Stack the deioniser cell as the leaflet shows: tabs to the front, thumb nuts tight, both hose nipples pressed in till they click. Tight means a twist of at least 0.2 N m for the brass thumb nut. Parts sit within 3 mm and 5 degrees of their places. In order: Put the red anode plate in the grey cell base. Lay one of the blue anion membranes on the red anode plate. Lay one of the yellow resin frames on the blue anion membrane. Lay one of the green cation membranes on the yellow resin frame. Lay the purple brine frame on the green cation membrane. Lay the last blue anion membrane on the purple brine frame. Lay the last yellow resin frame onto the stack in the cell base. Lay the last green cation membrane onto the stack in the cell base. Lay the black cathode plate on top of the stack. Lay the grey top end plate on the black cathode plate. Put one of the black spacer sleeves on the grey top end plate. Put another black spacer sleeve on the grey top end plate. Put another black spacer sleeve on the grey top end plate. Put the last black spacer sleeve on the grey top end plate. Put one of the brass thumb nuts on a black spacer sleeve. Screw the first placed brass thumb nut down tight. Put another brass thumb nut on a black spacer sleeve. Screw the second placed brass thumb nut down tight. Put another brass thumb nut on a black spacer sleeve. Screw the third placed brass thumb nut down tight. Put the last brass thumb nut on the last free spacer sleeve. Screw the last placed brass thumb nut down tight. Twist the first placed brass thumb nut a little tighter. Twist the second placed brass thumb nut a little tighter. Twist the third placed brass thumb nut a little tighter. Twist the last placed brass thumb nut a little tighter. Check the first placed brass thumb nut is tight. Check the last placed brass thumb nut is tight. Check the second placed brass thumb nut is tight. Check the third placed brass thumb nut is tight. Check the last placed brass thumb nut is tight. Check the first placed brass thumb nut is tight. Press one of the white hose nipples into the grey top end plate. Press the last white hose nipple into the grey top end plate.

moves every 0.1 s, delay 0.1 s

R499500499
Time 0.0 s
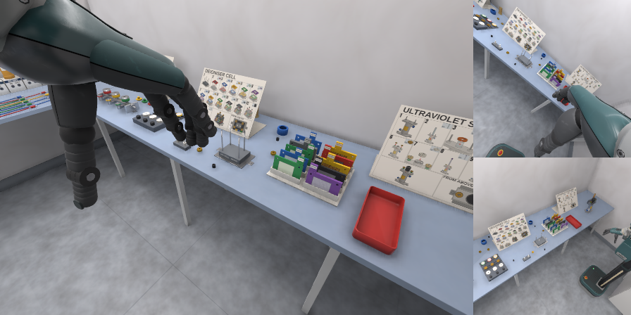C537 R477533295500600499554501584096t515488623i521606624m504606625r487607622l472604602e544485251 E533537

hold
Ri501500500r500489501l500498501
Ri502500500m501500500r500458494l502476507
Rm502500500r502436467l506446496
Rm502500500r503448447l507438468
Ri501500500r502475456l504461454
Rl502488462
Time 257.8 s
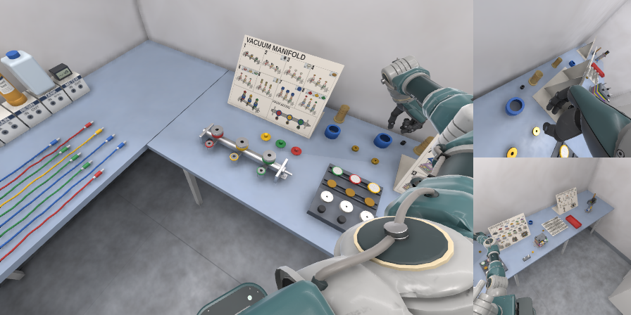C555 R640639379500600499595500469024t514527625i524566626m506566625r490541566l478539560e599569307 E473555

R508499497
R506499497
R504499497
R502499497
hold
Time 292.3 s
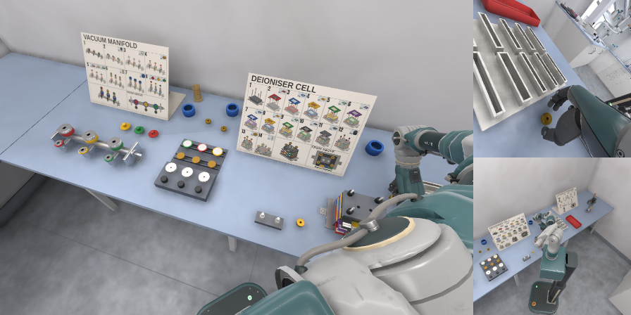C555 R637673330500600500521500402042t514519624i524575625m506575626r490540566l478539559e606571298 E473555

R499505498
R499505498
R499505499
R499505499
R499505499
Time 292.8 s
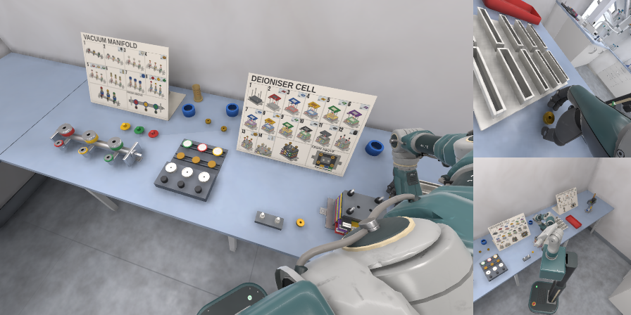C555 R638676330500600500521500402042t514519624i524575625m506575626r490540566l478539559e605573298 E473555

R499499498t501500500
R499499499
hold
hold
hold
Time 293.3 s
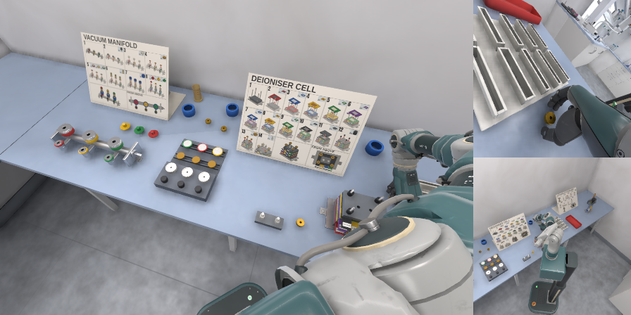C555 R638676330500600500521500402042t515519624i524575625m506575625r490540566l478539559e605573298 E473555

hold
Rt500502500i500498500m500498500
Rt500505500i500495500m500495500
Rt500505500m500495500
Rt500505500i500495500m500495500
Rt500504500i500495500m500495500
Rt500504500i500495500m500495500
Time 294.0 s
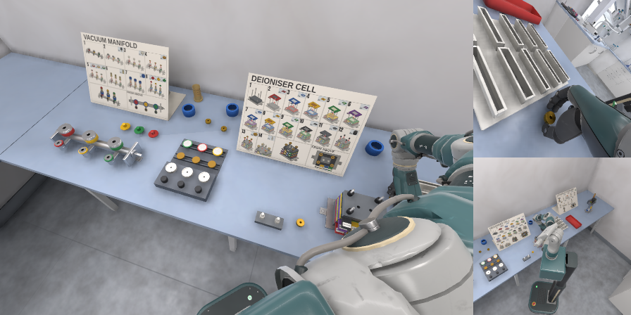C555 R638676330500600500521500402029t515525624i524568625m506569625r490540566l478539559e605573298 E473555

Rt500504500i500495500m500495500
Rt500505500i500495500m500495500
Rt500505500i500495500m500495500
Rt500503500i500495500m500495500
Rt500504499i499498499m500499499
Rt501512497i499496498m500496498r500500498l501500499
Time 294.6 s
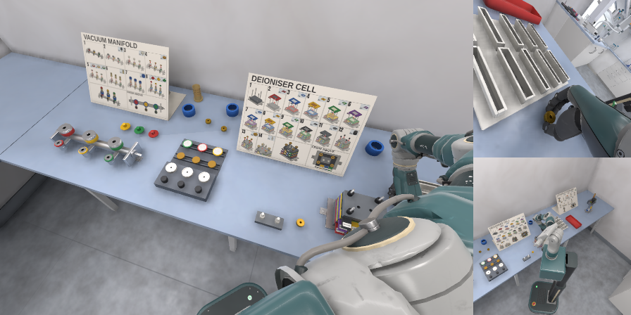C555 R638676330500600500521500402020t515527625i524562626m506562626r490540566l478539559e605573298 E473555

Rt501519494i498493497m500493496r500500497l501500497
Rt502522493i498490497m500491496
R499498498i498489497r500500497
R499492498r500500497l500500498
R499483498t501518495i499490497l500500498
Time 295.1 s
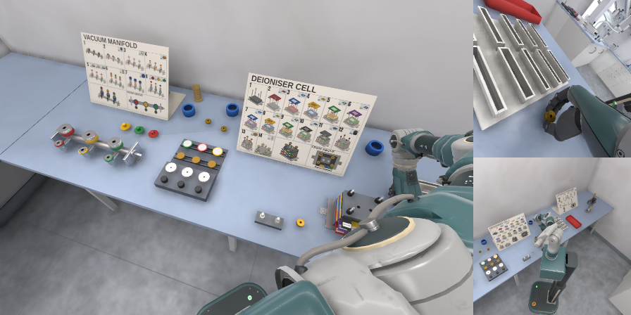C555 R638676329500600500521500402017t516530624i524562625m506562625r490540563l479540556e605572298 E473555

R499472499t501514496i499492498m499494498r500500497l500501498
R499465499r500500497l501501498
R500460498l500501498
R499459498i498492497r500501498l500501498
R499458498
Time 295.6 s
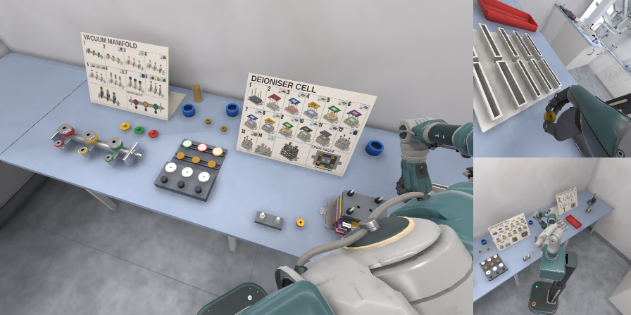C555 R638661329500600500521500402017t515530624i524562626m505562625r491540559l479541553e609557294 E473555

R499458499
R498457499i499491497m500493497r499501499l500501499
R496457498t501515495
R487458497500498500500
R476461495500496500500t501516495r500501499l500500499
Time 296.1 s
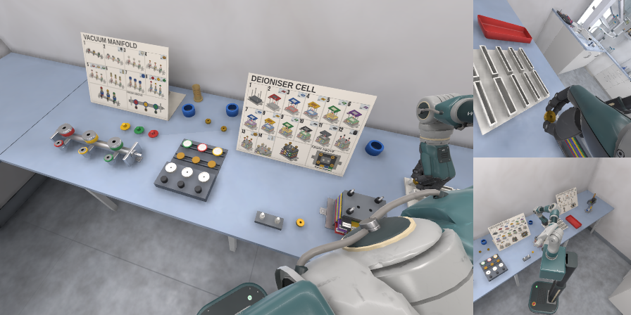C555 R637640329500600500521500402017t515530624i524562625m505562625r490541557l478542552e611541289 E473555

R461472494500494500500t501517495i498490497m500492497
R450483492500493500500t501519494r500501499
R443493491499492500500i498489497m500491497r500501499
R442496492499492501500e501500498
R442498492500492501500m500491496e501506501
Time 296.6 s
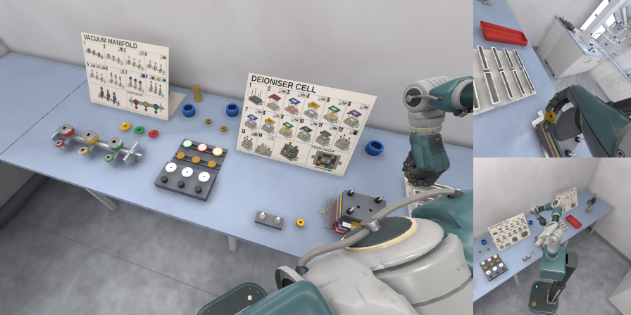C555 R615629326501600500532500405017t515530624i525562626m505562625r490543556l478542551e611532286 E473555

R443499492500492501500e501509503
R448501491500493500500e500513507
R456504493500494500500
R468509495500496501500
R480513497500497501500
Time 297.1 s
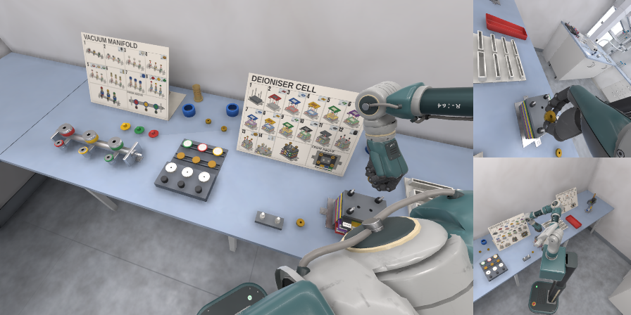C555 R590630323501600500544500410016t515530624i525561626m505561625r490543556l478542551e612538288 E473555

R490514497
R496512498
R499510498
R500508499
R500507499
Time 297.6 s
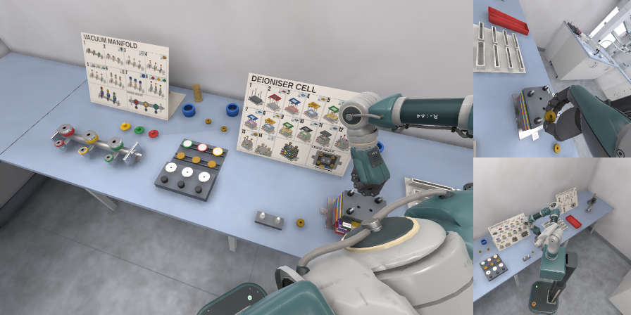C555 R586636322500600500545500411016t515530624i525561626m505561625r490543556l478542551e611543291 E473555

R499505499
R499503499
R499501499
hold
hold
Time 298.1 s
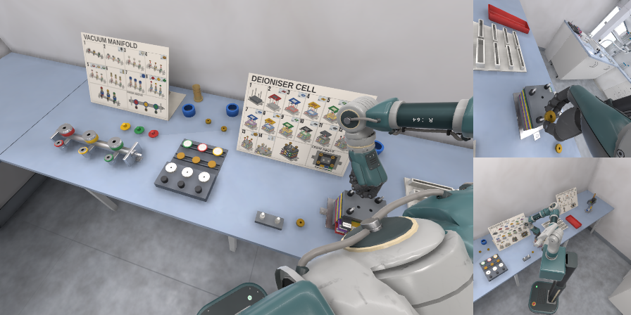C555 R586639322500600500545500411016t515530624i525561626m505561625r490543556l478542551e611544291 E473555

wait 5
R500500499i497489496
R502501499
R502503499
R501504499
R500505499
R499505499
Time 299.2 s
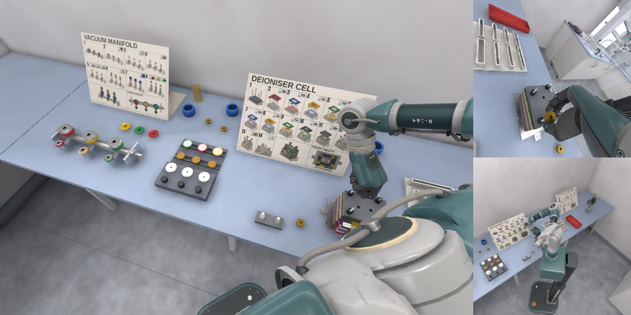C555 R587640322500600500545500411016t515530624i524561625m505561625r490543556l478542551e611545291 E473555

R499505499
R499505499
R499505499
R499505498
R499505498
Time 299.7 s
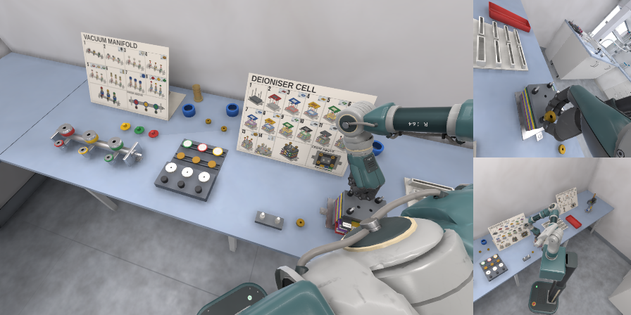C555 R587643322500600500545500411016t515530624i524561625m505561625r490543556l478542551e611547292 E473555

R500505499
R500505499
R500505499
R499504498
hold
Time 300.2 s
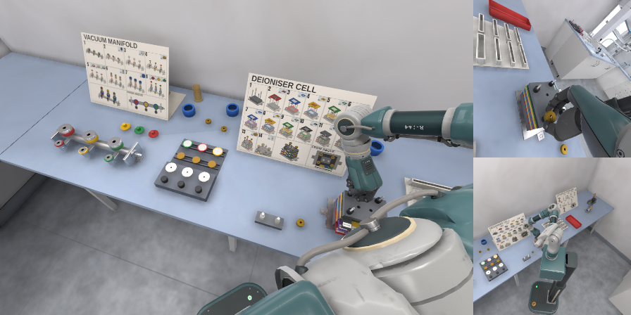C555 R587646322500600500545500411016t515530624i524561625m505561625r490543556l478542551e611548293 E473555

R500499499
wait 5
R499500498t501521493i498489496
R499500498500505500500t501522493
R499500497500524500500i498488495
R499500497500545500500
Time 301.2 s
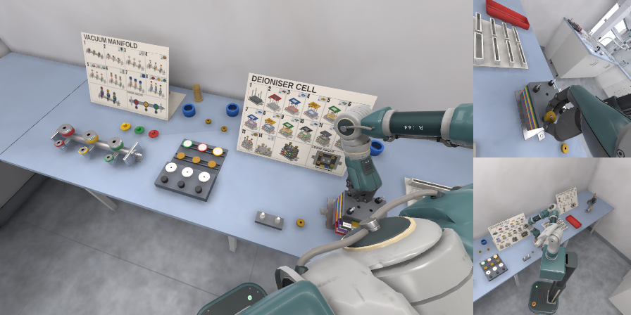C555 R587646322500600500535500406016t515530624i524560625m505561625r490543556l478542551e611548293 E473555

R499500497500558501500
R498500498501561501500
R498500498501561501500
R498500498501561500500
R498500499500560501500t502523492i497489496
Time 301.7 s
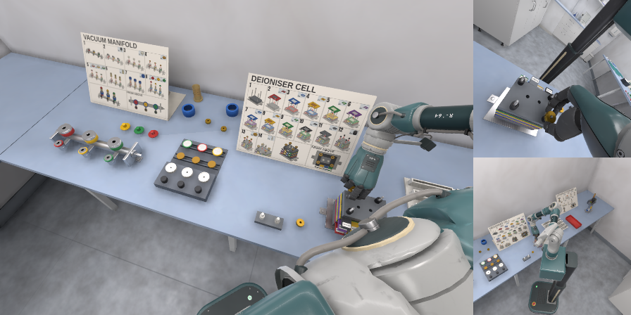C555 R587646322500600500438500421016t514529624i524560625m505561625r490543556l478542551e611539289 E473555

R498500499501560501500
R499500499501561501500
R499500500501561500500e504481478
R499500500501560501500
R499500500501560501500
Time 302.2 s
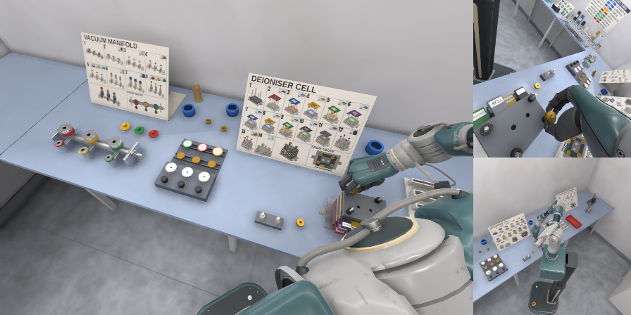C555 R587646323500600500401500514016t514530624i524560625m505561625r490543556l478542551e613528280 E473555

R500499501501561500500
R500499501501559500500
R501500501501551500500
R501500500501543500500
R501500499500538500500e510536446
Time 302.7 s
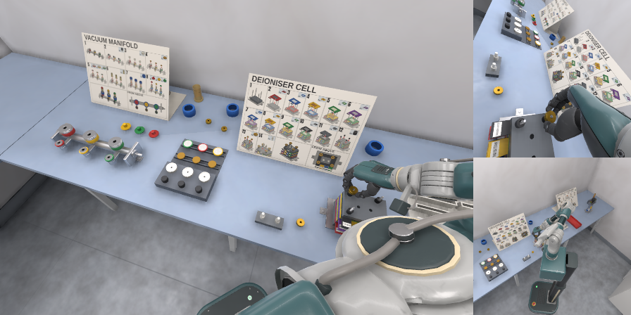C555 R587646323500600500452500588016t514530624i524561625m505562625r490543556l478542551e618532258 E473555

R500501499500542500500e506543451
R500501500500550500500t503521493i498487495m501490496e503546463
R501500500501542499500
R501500500501523499500
hold
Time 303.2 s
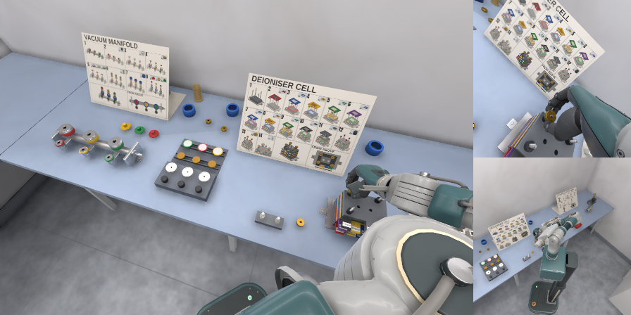C555 R587646323500600500515500599016t515531624i525561625m507563625r490543556l478542551e620550241 E473555

hold
R499500500500500500500
hold
hold
hold
hold
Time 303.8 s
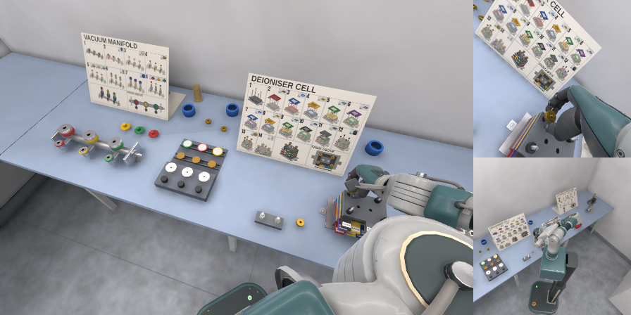C555 R586646323499600500517500599016t515531624i525561625m507563625r490543556l478542551e620550240 E473555

R500500499500498499500t502512497i498493498m499494498
R501500499500497499500t500501500i500499500m500499500
R501500499500497499500t500499500i500501500m500501500
R501501499500494499500t500498500i500501500m501501500
R501501500500477499500t500498500i500501500m500502500
R500500501500459499500t500497500i499501500m500502500
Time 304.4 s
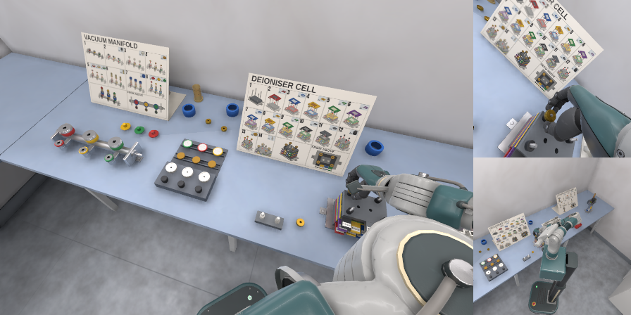C555 R587646323500600500504500600021t515529624i525565626m507565626r490543556l478542551e620546242 E473555

R499499501500450499500t500496500i499504500m500504500r500499502l500499501
R498499501500451499500t500496500i499504499m500505499r500498506l501498505
R498499501500452500500i499504499m500503499r500499505l500498504
R498500500500450500500i499501500m500501500r500498504l501498504
R498500499499448500500r500499505l500499504
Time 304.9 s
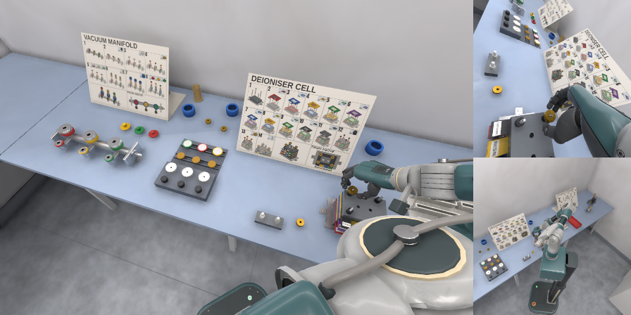C555 R587646323501600501428500569031t515525624i524570625m507570625r490541561l478540555e616528266 E473555

R498500499499446500500l501499504
R498500499499446500500m500499500r500501503l500500503
R499500499499445500500r500500502
R499499499499445499500r500500501l500500501
R499499499499445499500
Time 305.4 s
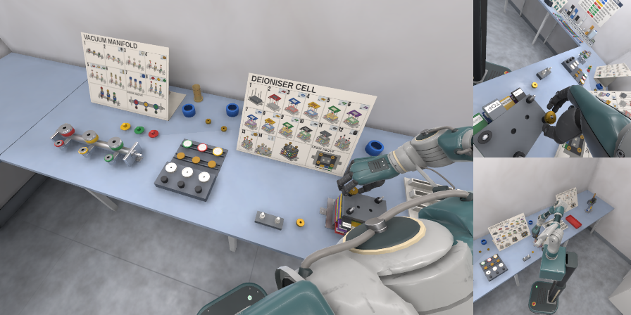C555 R586646322500600500402500482030t515524624i523569625m507569625r490540566l478539559e612531283 E473555

R499499499500445499500
R500500499500445500500
R500500500500445499500
R499500500499445499500
R498499500499445499500
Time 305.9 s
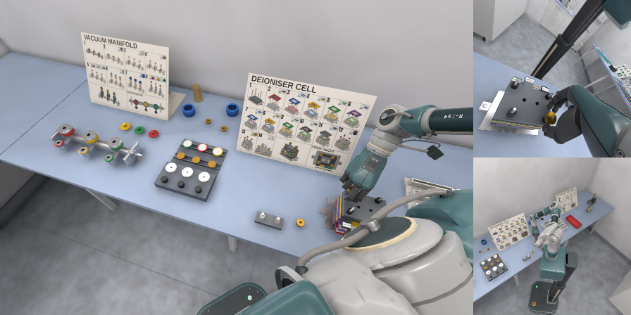C555 R587646322500600500457500410030t515524624i523569625m507569625r490540566l478539560e611542290 E473555

R499499500500445499500
R499499500500448499500
R498499500500456499500
R498499500500467500500
R498499499500479500500
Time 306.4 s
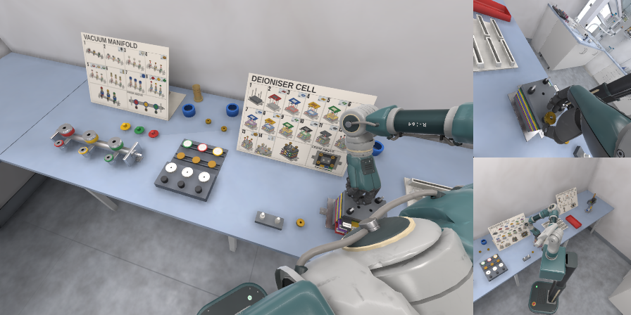C555 R587646322500600500536500407030t515524624i523569625m507569625r490540566l478539560e611548293 E473555

R499500499500488500500
R499500499
hold
hold
Rt500505500i500495500m500495500
R499499499501501500500
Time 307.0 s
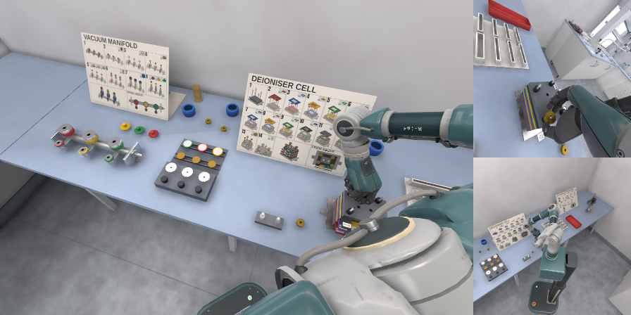C555 R587646322500600500545500411028t515525624i523568626m507568625r490540566l478539560e611549293 E473555

Ri500495500m500495500
R499499498500502500500t500499500i500495500m500495500
R500500498500502500500i500495500m500495500
R500500498500506500500i500494500m500495500
R499500499500524500500t500503500i500499500m500499500
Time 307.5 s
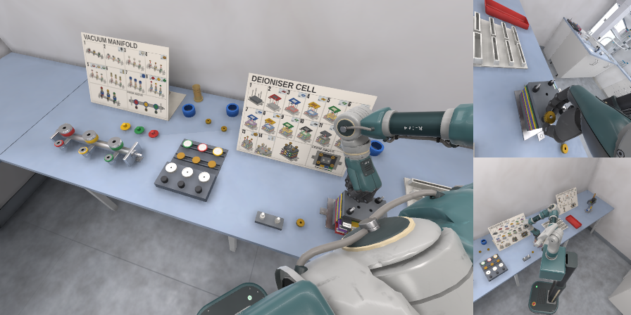C555 R587646322500600500541500409021t515525625i524560626m507561626r490540566l478539560e611548293 E473555

R499500499500545500500t501512497i499497498m499497498r500500499l501500499
R499500500501557500500t502521494i499494497m499494496r500500497l501500497
R499499499501560501500t503524492i498490496m499489495e503487492
R499499498501560501500t503522493r500500497l501500497
R499499498501560501500i498489496m500488495r500500497l501501497
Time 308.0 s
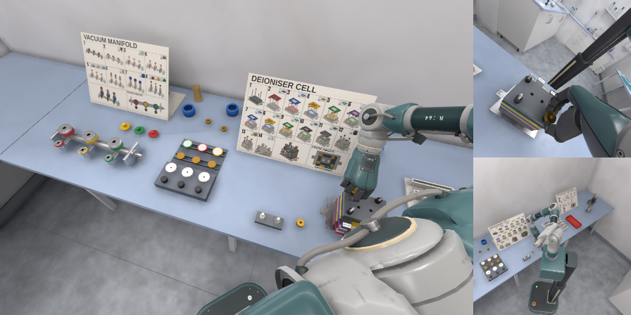C555 R587646322500600500454500411017t515529624i523560625m506561625r490540563l479539557e612543289 E473555

R499499499501560500500
R499499499501560501500r500500497l500500498
R499499500501560501500i498490497r500500497l500500498
R499499500501560501500
R500499500501560500500
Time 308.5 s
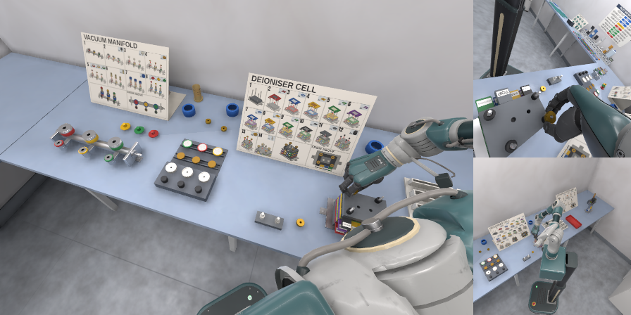C555 R586646323500600499400500495017t515529624i523559625m507561625r491540559l479540553e612530282 E473555

R500499500501560500500r500501498l500501499e506487470
R500499500501560500500
R501499500502558500500
R501499500501552500500r499501499l500501499
R501499499501544500500
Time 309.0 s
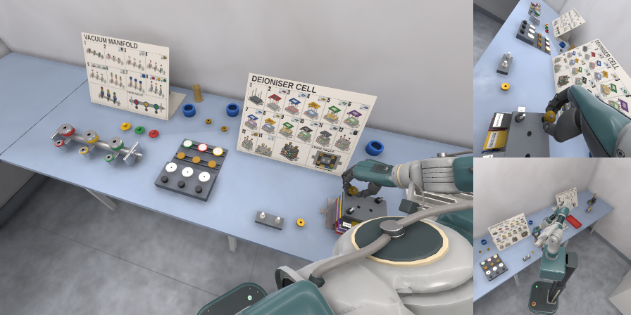C555 R587646323500600500441500581017t516529624i523560626m507561625r490541557l479541552e617529263 E473555

R500500498500540500500e510535445
R500500498500546500500t501521493i498489496r500502499e506544450
R500500499500551500500
R500499499501538499500
R500499499501518499500
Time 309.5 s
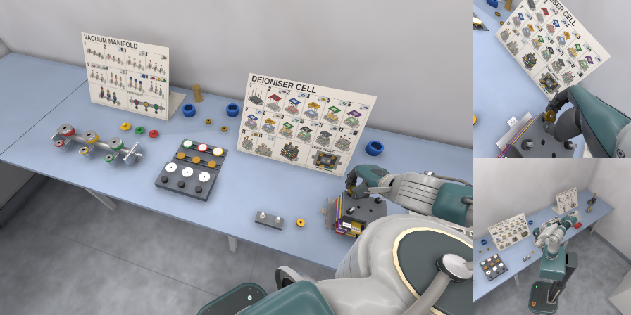C555 R587646323499600500512500599017t515530624i524560626m507562625r490543556l478541551e620550240 E473555

hold
hold
R499500499500500500500
hold
hold
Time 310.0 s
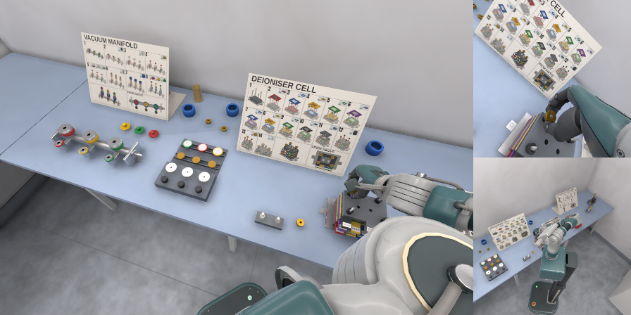C555 R587646323499600500517500599017t515530624i524560626m507562625r490543556l478541551e620552239 E473555

hold
R500499499500498499500t502518494i498489496
R501499499500497499500t501508498i499495499m499494498
R501500499500497499500t500499500i500501500m500501500
R500500499500494499500
R500500499500478499500t500498500i500501500m500502500
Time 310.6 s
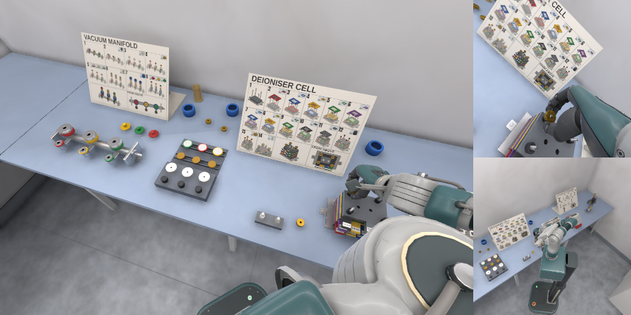C555 R587646323500600500513500599020t515529624i524563626m507564626r490543556l478541551e620551240 E473555

R500500500500460499500t500498500i500501500m500502500
R500499500500452499500t500496500i499503500m500503500
R498499501500454499500i499506499m500505500r500498504l500500503
R497499501500455500500r500499504l500499503
R496499500500453500500r500498507l501498506
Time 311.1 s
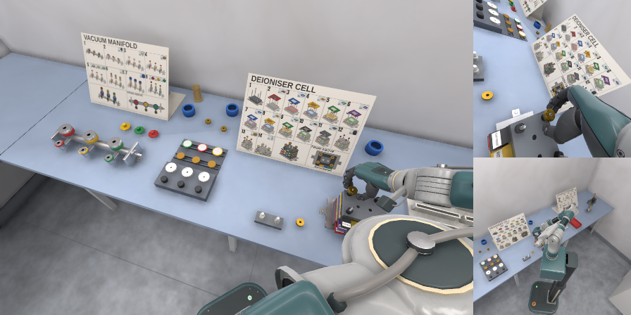C555 R587646323501600500446500584030t515525624i523569626m507569626r490541559l478541553e617530260 E473555

R497500499500450500500i501500500
R498500499500448500500m500500499r500500504l500500503
R499500499499446500500r500500502l500500502
R499500499499445500500i500499500r500500502l500500502
R499500498499445499500
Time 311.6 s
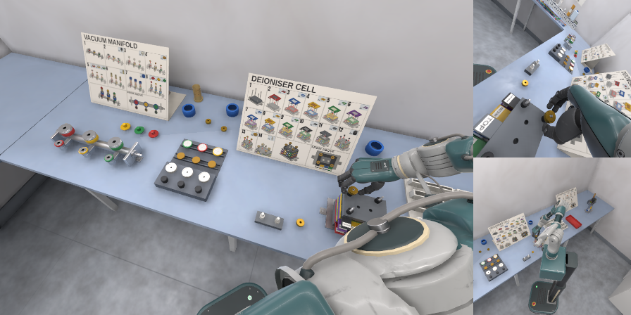C555 R587646323500600501400500509030t515524624i524569626m507570625r490541565l479539558e613529280 E473555

R499500499499445499500
R499499499499445499500r500500501
R499499499499445500500
R499499499500445499500
R499500500500445499500
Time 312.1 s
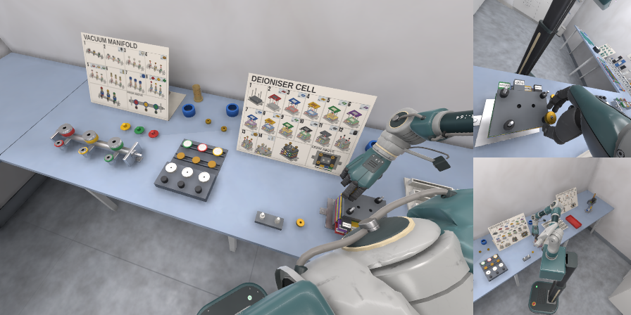C555 R587646322500600500435500424030t515524624i524569625m507570625r490541566l479539559e611539289 E473555

R499500500500445499500
R499499500500445499500
R499499500500446499500
R498499500500453500500
R498500499500462500500
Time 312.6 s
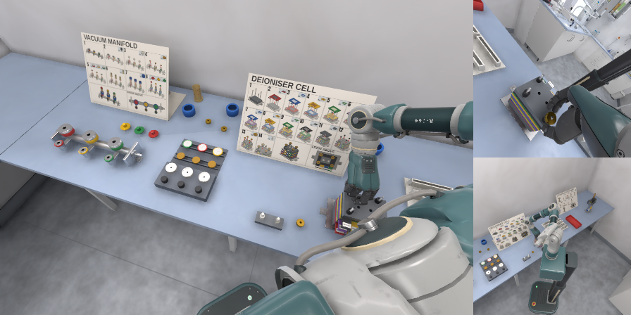C555 R587646322500600500520500402030t515524624i524569625m507570625r490541566l479539559e611547293 E473555

R498499499500474500500
R499499499500484499500
R499499499500492500500
R499500499500497500500
hold
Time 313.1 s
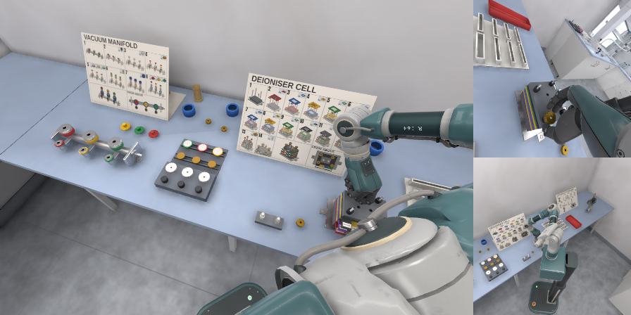C555 R587646322500600500546500411030t515524624i524569625m507570625r490541566l479539559e611548293 E473555

hold
hold
R499499499500501500500t500504501i500495500m500496501
hold
R499499498500502500500t500504500i500494500m500495500
R499500498t500503500i500494500m500494500
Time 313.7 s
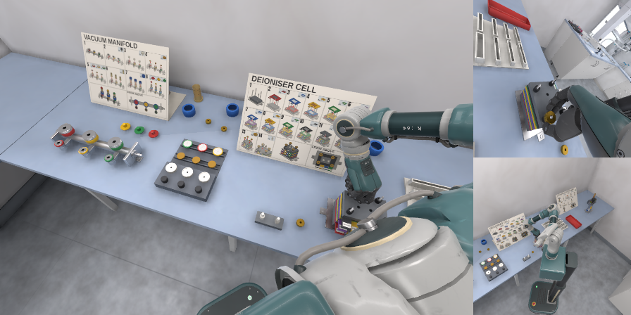C555 R587646322500600500545500410023t515527625i524564626m507566626r490541566l479539559e611548293 E473555

R500500498501502500500t500501500i500494500m500494500
R500500498501506500500i500494500m500495500
R499499498500524500500t500506499i499497499m499498499
R499500499500545500500t501516496i499495498m499495497r500500498l500500498
R499500499500557500500t502524492i498492496m499492495r500500497
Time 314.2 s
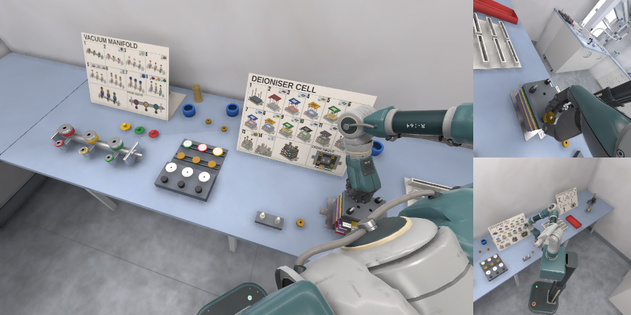C555 R587646322500600500514500401018t515528625i524560626m506561625r490541566l479539559e611547293 E473555

R499500499501560501500t503524492i498490496m500491496l501500497e503487492
R499499498501560501500t504524492i498489496m500490496r500500497
R499499498501560501500t504523492r500500497l501501498
R499499498500560501500l500500498
R499499499501560501500r500500497l500500498
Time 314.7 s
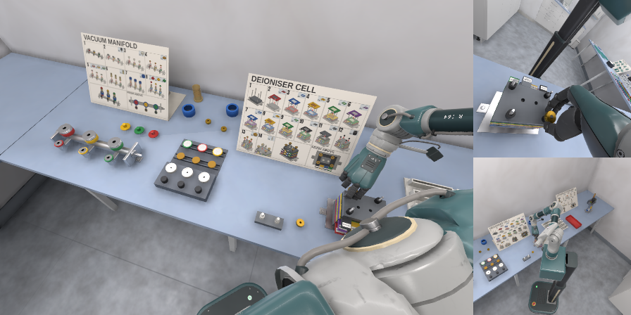C555 R586647322500600500422500437016t514530624i525560625m507561625r490541561l479540555e612538288 E473555

R499499499501560500500
R499499499501560500500i497489496r500501497l500501498
R499499499501560501500
R499499499501560501500
R500499500501559500500r499501498l500501498e510496461
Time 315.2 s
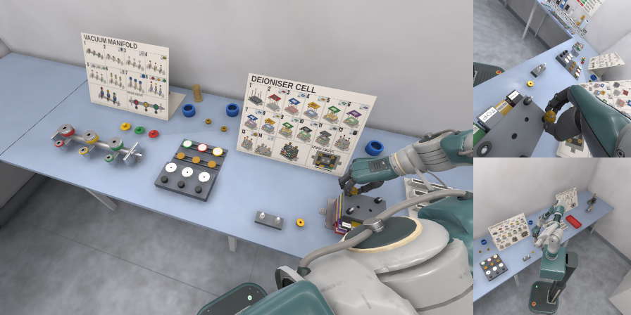C555 R587647323500600500406500535016t515530624i524560625m507561625r490541558l479541553e613527278 E473555

R500499500501557500500
R500499500501550500500
R501500499501542500500
R500500499500537500500
R500500498500542500500e506541450
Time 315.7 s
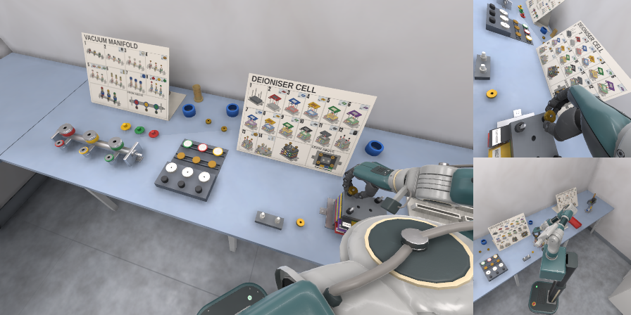C555 R587647323500600500462500593016t516530624i525561626m507562625r490542556l478541551e619536252 E473555

R500500499500551500500e503545461
R500500499501543499500
R500500500501523499500t503520493i497486495m499489495r500501499
R500500500
hold
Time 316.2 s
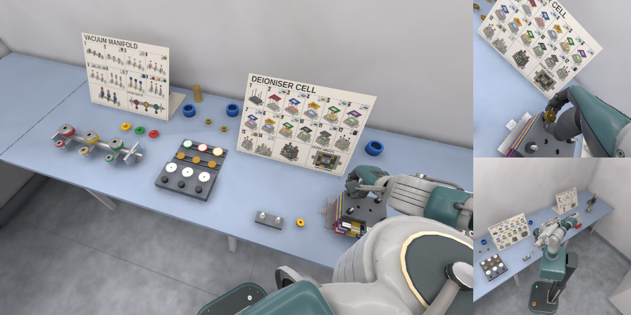C555 R587647323500600501516500599016t516531624i525561626m506562625r490543556l478541551e620551241 E473555

hold
Rt502515496i498490497m500493497
R500500499500499500500t500504499i499497499m500498499
R500500499500498500500t500499500i500501500m500501500
R500500499500494499500t500499500i500501500m500501500
R500500500500477499500t500498500i500501500m500501500
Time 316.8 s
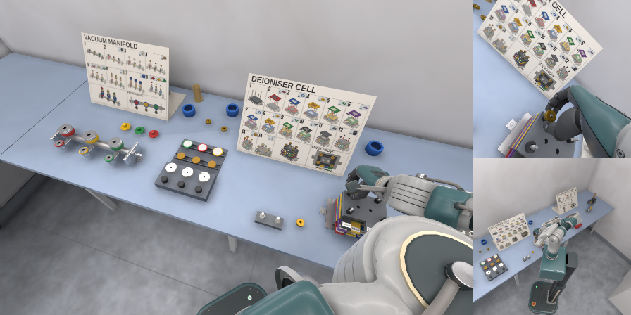C555 R587647323500600500514500599019t516530624i525563626m506564625r490543556l478541551e620550241 E473555

R500500500499458499500t500497500i500502500m500502500
R499499501499447499500t500494500i499506499m500505500r500499502l500499501
R497499501500445500500t499496500i499505499m500506500r500499504l500499503
R496499501500445500500i498504499r500498507
R497500500500445500500i499501500m500501500l501499505e489486553
